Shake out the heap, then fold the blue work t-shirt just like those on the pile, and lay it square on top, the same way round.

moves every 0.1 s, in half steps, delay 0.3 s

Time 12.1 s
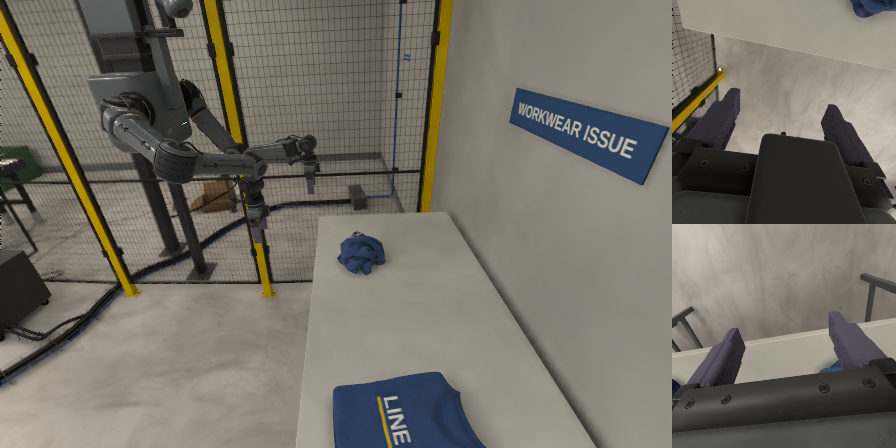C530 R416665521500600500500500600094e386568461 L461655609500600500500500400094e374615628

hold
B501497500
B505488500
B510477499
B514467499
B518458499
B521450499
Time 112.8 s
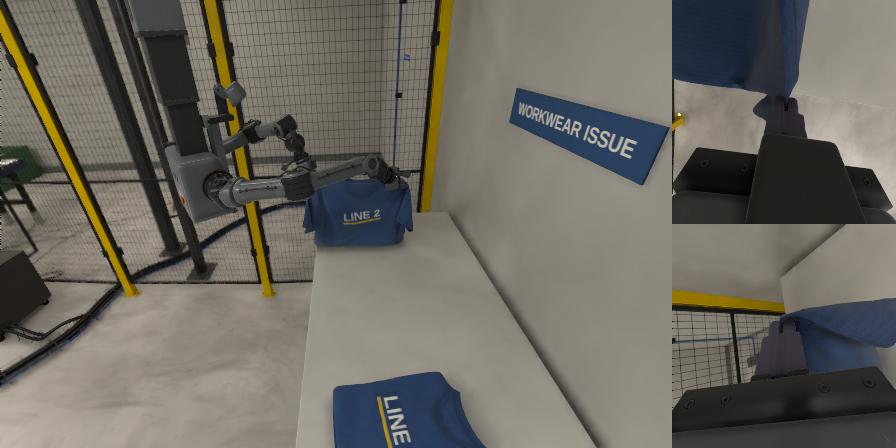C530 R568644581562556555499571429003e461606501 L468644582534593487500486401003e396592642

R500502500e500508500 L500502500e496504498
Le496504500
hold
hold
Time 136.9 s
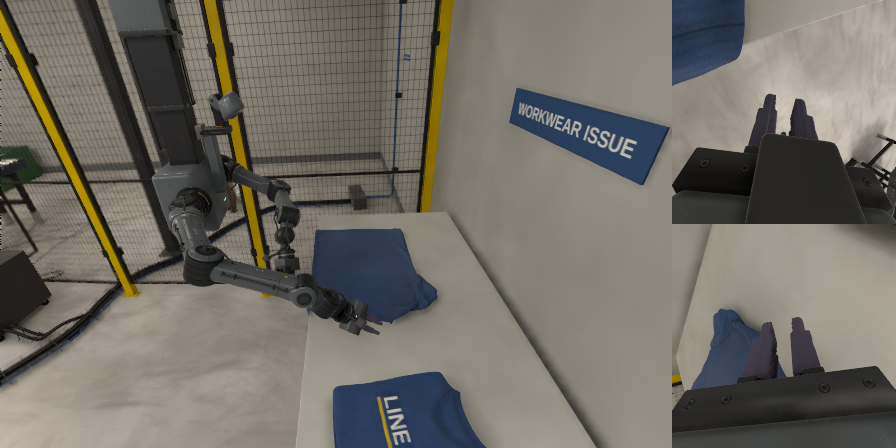C530 R518703435573566517465557426020e394631426 L445707487509584446452456424020e426650599

R427496512487474487500 L496498577520514476500e517470537
R425498514487474487500 L494498577520514476500e515464531
R423498514487474489505 L494496577522512478505e514448525
R423498512487474489500 L496496575522512478500e514424521
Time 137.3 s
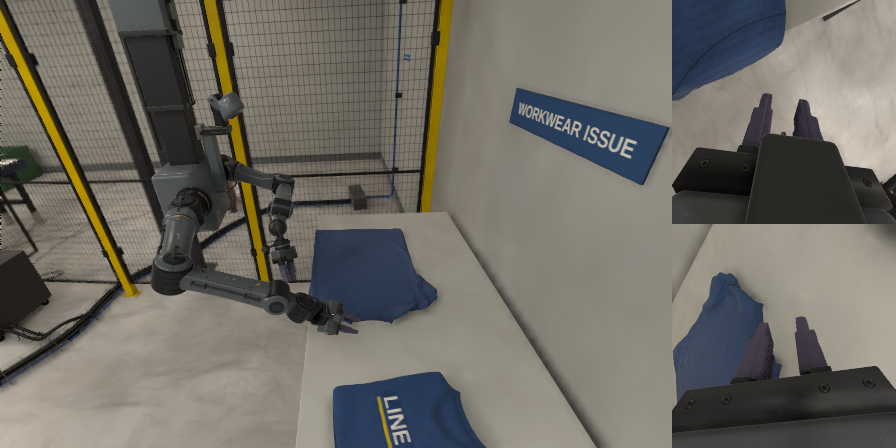C530 R501702437575561525487551415028e376631420 L443706504521588457439477424028e430646608

R425498512487474487500 L496496575520512476500e512418521
R425498512487474487500 L494496577520512476500
R423498512487474489505e432500504 L494496577520514478505e501426512
R423498512487476489500e432500507 L494494575520514478500e494406500
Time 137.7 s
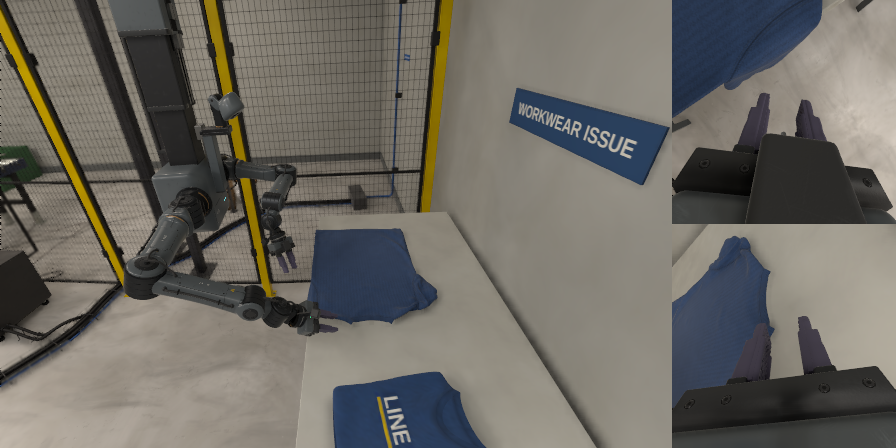C530 R484702440575557534508542410033e360631419 L441705521533589469430501429033e433631614

R425496514487476489500e437494509 L496494575520512476500e490420495
R423498512487474489500e441488511 L494494573520512476500e487432491
R427502514487474487503e449488512 L496494577520512478503e485440491
R450520524493476489500e478496506 L501500586521512484500e487444507
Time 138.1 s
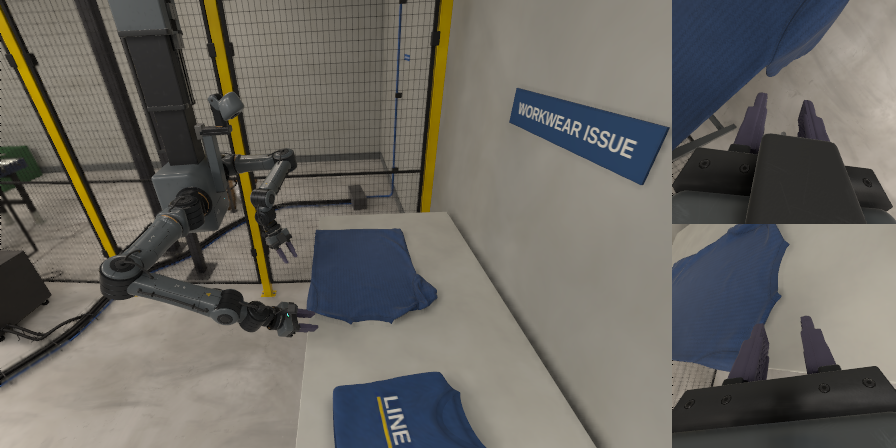C530 R466701443573554542529531409038e344630420 L440704538546586478425525438038e432614616

R475542536499478488500 L508506598519512488500e488448525
R487550543499480488500 L512508603517512491500e494464545
R487550541499480488500 L510508603517512493500
R483552539501480490500 L508510602517512493500
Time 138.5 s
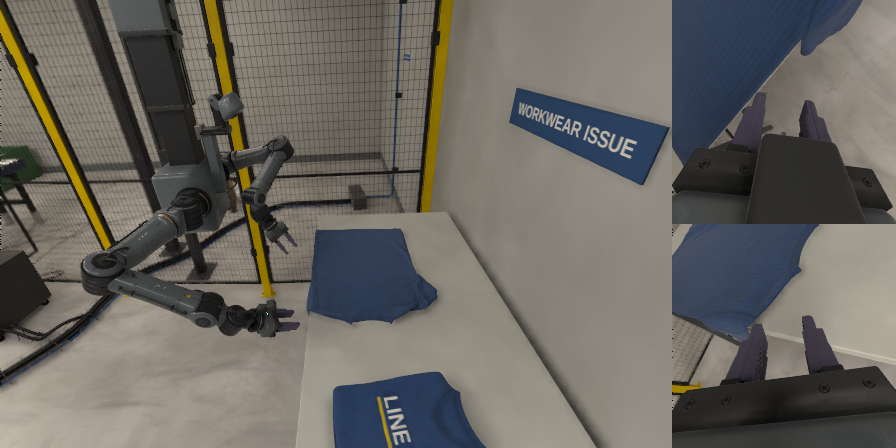C530 R453704447569551551548521415041e339629421 L439704556556581486425544451041e429601618

R483552539501480490503 L510510602517512493500
R483550541499480488500 L510508602517512491500e494494571
R483550539499480488500e568502493 L510506602517514491503e488500579
R483550539499480488500e584502495 L510508602519514490500e485526618
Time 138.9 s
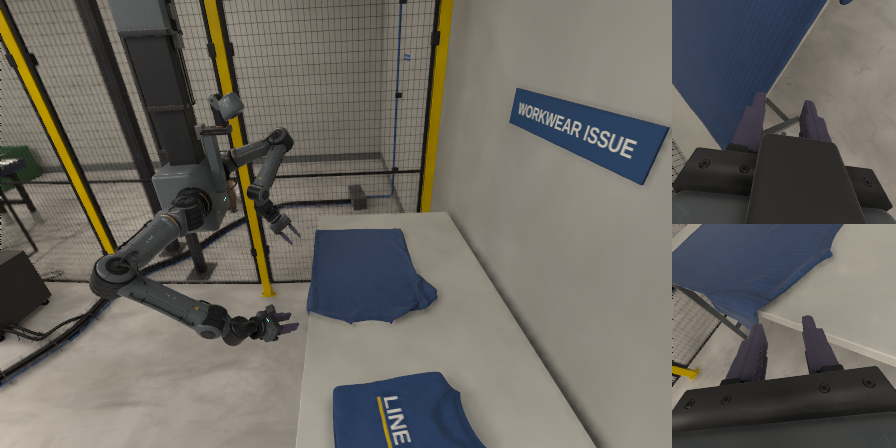C530 R449716456564545562563516424041e347631420 L441706580561579491424554465041e428600633

R483552539499480488500e584514499 L510508602517512493500e472558651
R485550539501482490500 L508508600517510493500e449550657
R483546539501482490500 L508508594517512491500e424534649
R485542533499484490500e555532512 L509508584515512493500e403526642
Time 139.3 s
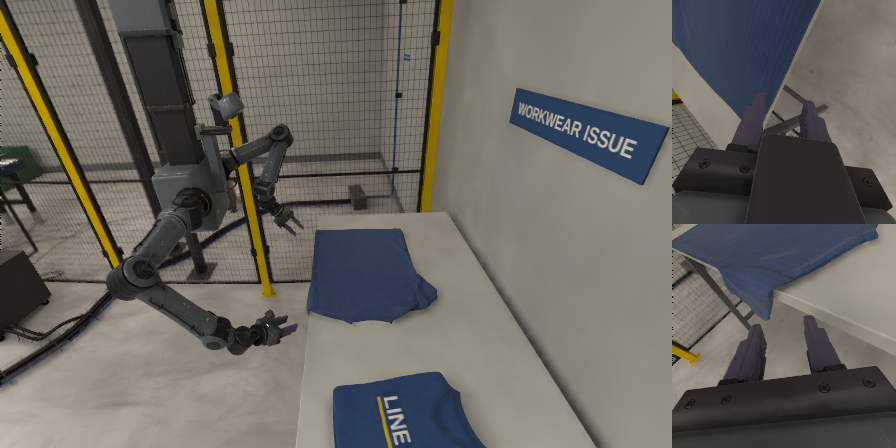C530 R445727465558540571575509435044e364633419 L443707602565576495425563481044e424605659

R488538529499486492500e541534511 L508506576513510493500e386526632
R486536527500486494500e531534512 L506504568511510493500e384526610
R491520517500492494500e517522507 L503502542e419520567
R498506504500498498500 Le470508523
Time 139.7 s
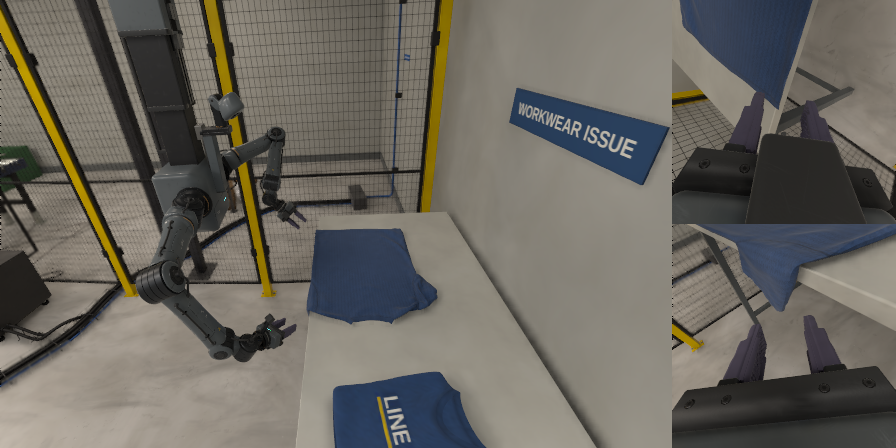C530 R442737473551536579584503445044e377640421 L445709622569572499428569495044e403612690

hold
R504498496
L500500502
hold
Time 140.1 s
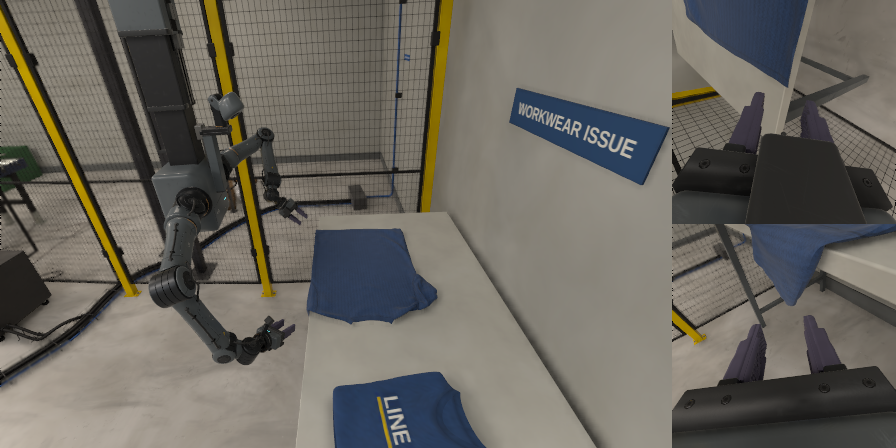C530 R440741476547534581586500450044e379643422 L445710630571571499429571500044e393614698

hold
R500500500
hold
hold
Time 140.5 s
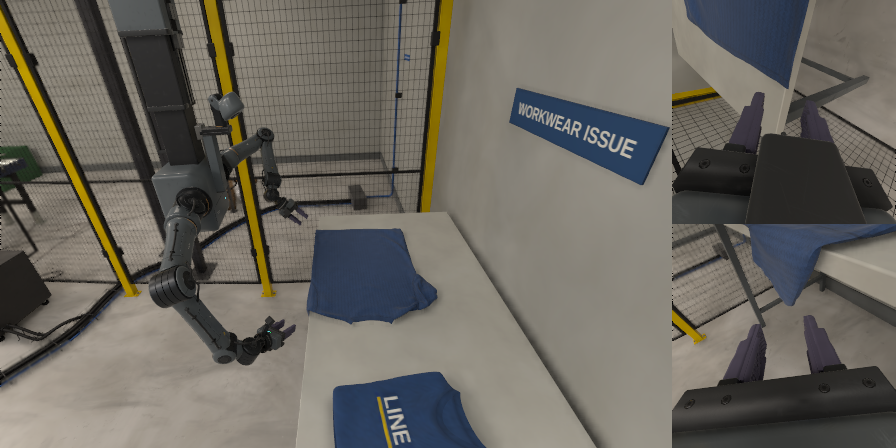C530 R440741476547534581586500450044e379643422 L445710630571571499429571500044e392614698

R520526524508500495500e530548518 L518524499e502532504
R540554547515500491500e554600542 L538548499502500500496e504562504
R545562561519500488500 L548554502e506566502
R541556557519500488500 L544550502e506556500
